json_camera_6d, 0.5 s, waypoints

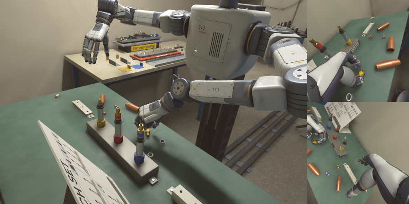R -227 -192 884, -7 88 48, -32 43 -84, 96, tips 15 -12 123, 21 106 124, 4 106 125, -13 107 122, -28 104 102. L -20 91 796, -8 72 69, 100 3 9, 29, tips 15 -25 124, 24 -69 125, 7 -69 125, -10 -40 66, -21 -40 59. Base. Camera 502, 7 -88 -48
{"right": {"position": [-0.227, -0.192, 0.884], "rotation": [0.945, 0.212, -0.248, -0.318, 0.435, -0.842], "gripper": 0.096, "thumb": [0.015, -0.012, 0.123], "index": [0.021, 0.106, 0.124], "middle": [0.004, 0.106, 0.125], "ring": [-0.013, 0.107, 0.122], "little": [-0.028, 0.104, 0.102]}, "left": {"position": [-0.020, 0.091, 0.796], "rotation": [-0.043, -0.694, 0.718, 0.996, 0.029, 0.088], "gripper": 0.029, "thumb": [0.015, -0.025, 0.124], "index": [0.024, -0.069, 0.125], "middle": [0.007, -0.069, 0.125], "ring": [-0.010, -0.040, 0.066], "little": [-0.021, -0.040, 0.059]}, "base": [0.000, 0.000, 0.000]}

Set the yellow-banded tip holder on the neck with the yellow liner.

{"right": {"position": [-0.227, -0.192, 0.884], "rotation": [0.945, 0.212, -0.248, -0.319, 0.435, -0.842], "gripper": 0.096, "thumb": [0.015, -0.012, 0.123], "index": [0.021, 0.106, 0.124], "middle": [0.004, 0.106, 0.125], "ring": [-0.013, 0.107, 0.122], "little": [-0.028, 0.104, 0.102]}, "left": {"position": [-0.022, 0.111, 0.806], "rotation": [-0.049, -0.695, 0.717, 0.994, 0.033, 0.100], "gripper": 0.029, "thumb": [0.015, -0.024, 0.124], "index": [0.024, -0.068, 0.125], "middle": [0.006, -0.070, 0.125], "ring": [-0.010, -0.040, 0.065], "little": [-0.022, -0.040, 0.059]}, "base": [0.000, 0.000, 0.000]}
